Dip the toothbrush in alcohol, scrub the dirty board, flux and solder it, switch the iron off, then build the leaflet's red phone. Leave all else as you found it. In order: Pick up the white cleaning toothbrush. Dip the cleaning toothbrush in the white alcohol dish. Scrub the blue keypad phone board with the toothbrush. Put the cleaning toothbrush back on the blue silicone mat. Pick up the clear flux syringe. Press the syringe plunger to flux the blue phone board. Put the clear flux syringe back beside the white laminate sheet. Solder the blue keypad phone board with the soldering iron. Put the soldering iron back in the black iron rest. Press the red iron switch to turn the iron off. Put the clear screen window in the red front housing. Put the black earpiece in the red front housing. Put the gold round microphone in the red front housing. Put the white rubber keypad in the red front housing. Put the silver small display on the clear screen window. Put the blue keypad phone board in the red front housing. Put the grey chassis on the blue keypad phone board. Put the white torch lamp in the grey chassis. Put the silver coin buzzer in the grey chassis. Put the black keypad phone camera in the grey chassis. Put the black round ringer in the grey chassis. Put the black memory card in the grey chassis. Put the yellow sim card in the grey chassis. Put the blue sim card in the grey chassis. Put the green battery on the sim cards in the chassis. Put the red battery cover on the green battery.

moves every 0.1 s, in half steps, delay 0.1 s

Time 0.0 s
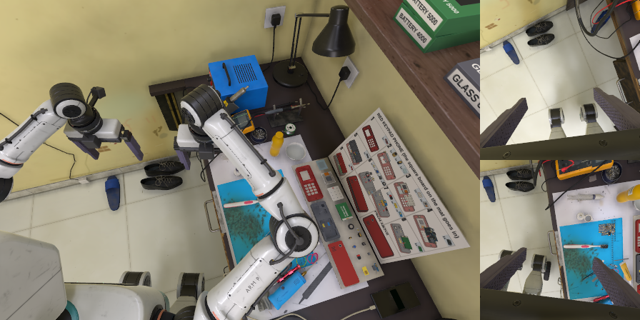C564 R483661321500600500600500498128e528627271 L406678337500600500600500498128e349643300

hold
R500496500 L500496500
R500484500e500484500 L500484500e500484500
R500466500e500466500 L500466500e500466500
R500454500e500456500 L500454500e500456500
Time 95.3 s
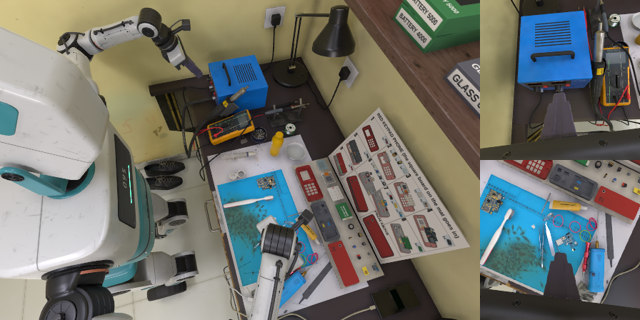C564 R531693270516598509549500413000e495630195 L464678426538591513533500406000e366647420

R485468393495558515500e459482448 L519442423488510544540
R484468394495556515500 L531458416491508534540
R484468398496554517500 L542476413492504522540e594420499
R487468406498552516500 L549490414496502512540
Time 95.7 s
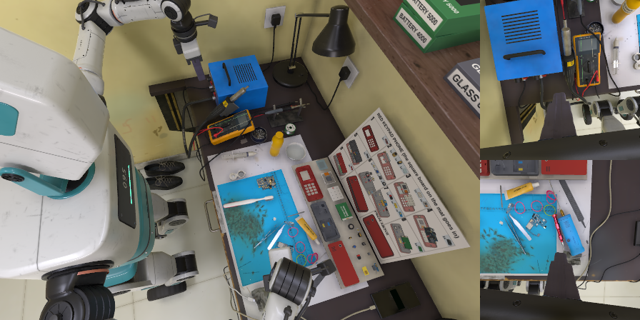C564 R528686247508600501508501400000e487627183 L469667409511599503527500404000e391625428

R489478428500540512500 L552496414498502508540
R492486455500524507500 L553498413497502507540
R498494478 L552498419495500508524
R498498494498502501500 L548498426497500507500e575460468
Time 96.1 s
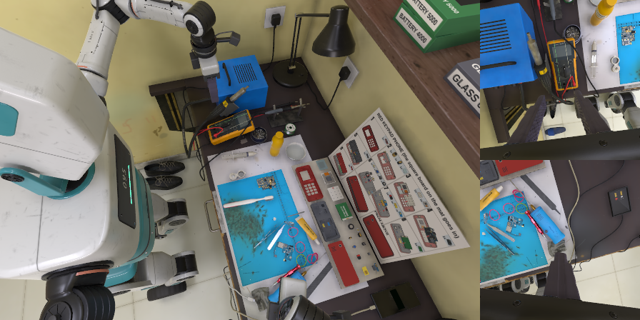C564 R527682233500600501483501402000e479627176 L480666390503600502526501403061e410611424

L534498445498502504500
L520498465
L509500485497500499500
hold
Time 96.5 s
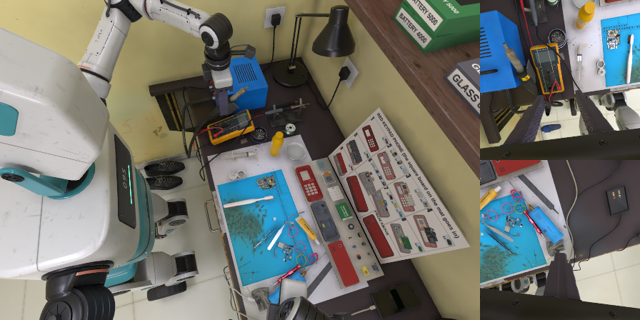C564 R526682233500600500483500402000e479627176 L487665379500600501525501403060e423605419

hold
hold
B501500504
B506500514
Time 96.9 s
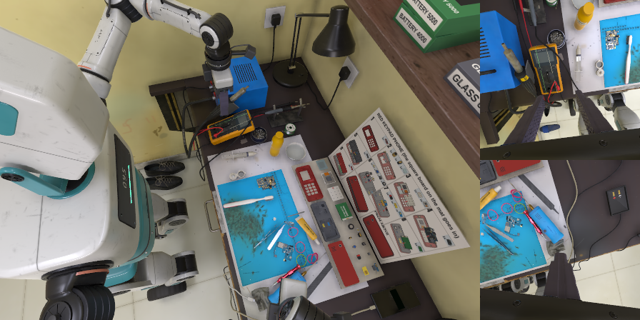C564 R526682233500600500483500401000e479627176 L487665379500600500526500403060e424605419

B512500529
R502500503 L502502503 B518501544
R502500503 B522501557
R502500503 B525502565
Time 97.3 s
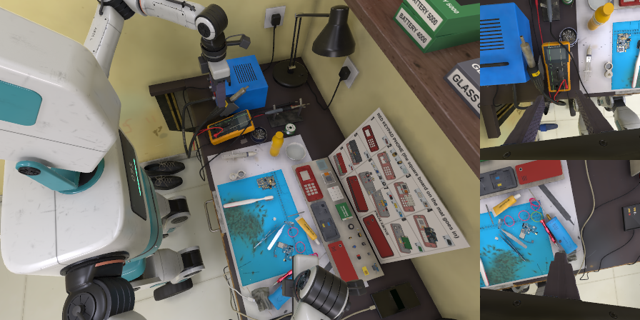C564 R537682248500600500493500400000e493627184 L483665389500600500535500406060e417605422

L498500501 B527502569
B528502570
B526501567
B523501560
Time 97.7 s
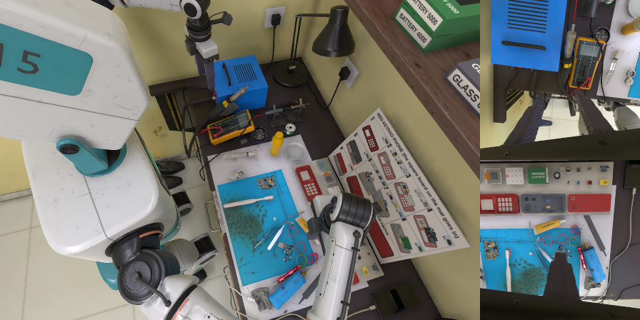C564 R554682282500600500514500401000e523627209 L471666409500600500554500416060e400605426

B519501550
B515501537
L502500499 B509500522
R501500497 B503500508
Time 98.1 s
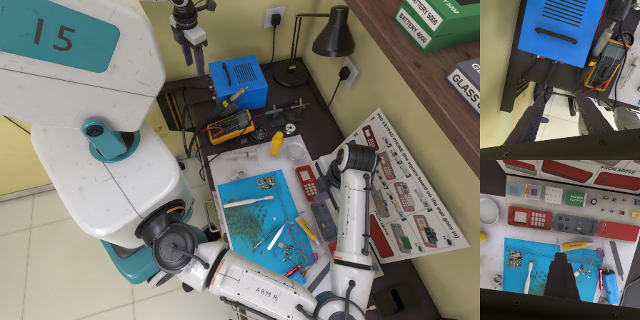C564 R561682306500600500527500404000e543627232 L462666420500600500565500424060e388605427

R500500496
hold
hold
R500500500
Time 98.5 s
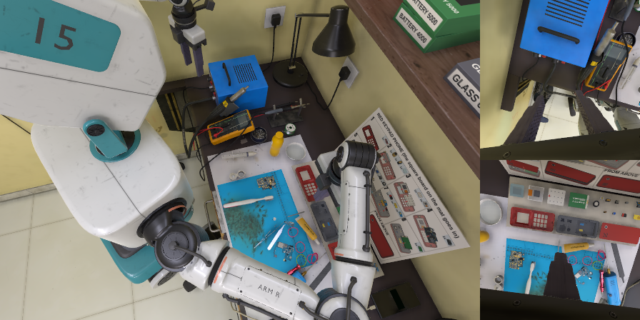C564 R561682306500600500528500404000e544627234 L461665420500600500566500425060e387605427

hold
hold
R505508511500500500540
R513518527500500500540
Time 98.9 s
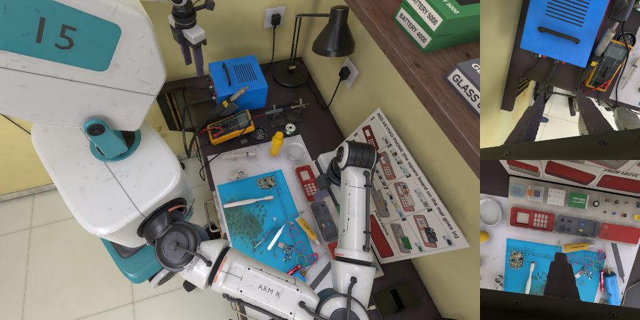C564 R561682306500600500528500404000e544627234 L461665420500600500566500425060e387605427

R523532547498500501540
R532544565498500501540
R538554578501500502540
R540556581501500502523
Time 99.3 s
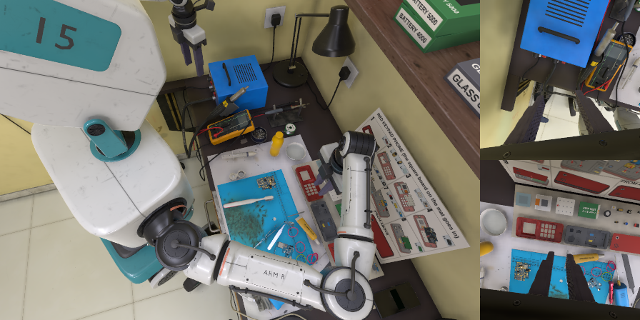C564 R567690318499600499528499404034e548628244 L461665420500600500566500425060e387605427

R542554583
R540554584e509516594
R540556584502500499500e501516594
R542556583
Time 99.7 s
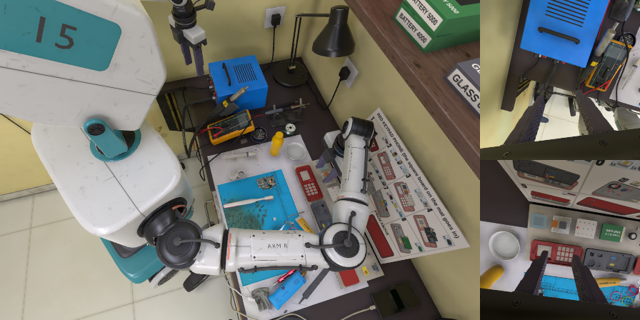C564 R575702336497600499528500404046e551632263 L461665420500600500566500425060e387605427

R539554579502500499500
R536552570
R523544547
R511534521
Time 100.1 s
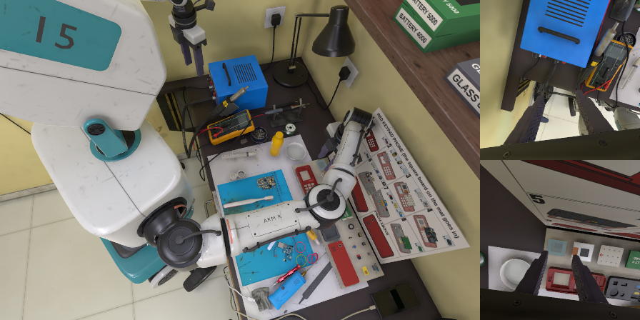C564 R583714351496600499528500404046e548638286 L461666420500600500566500425060e387605427

R504518507
hold
R501500502500500500500
hold
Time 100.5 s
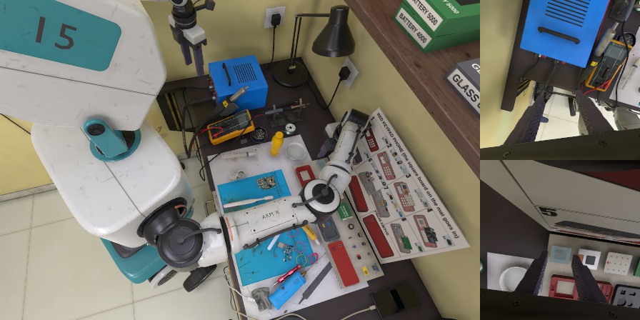C564 R584717353497600499528500404046e546640290 L461665420500600500566500425060e387605427

hold
hold
R500510500
R499522498
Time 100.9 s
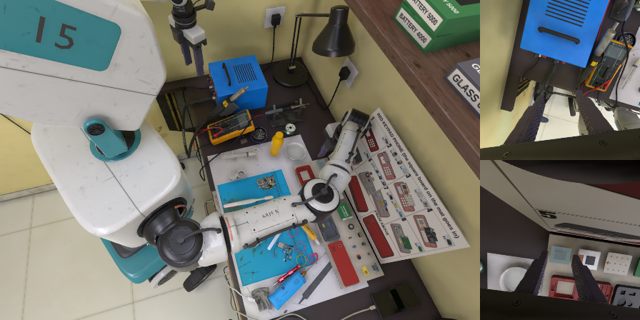C564 R584717353497600499528500404046e546640290 L461665420500600500566500425060e387605427

R499524498
R500520500
R498512501
hold
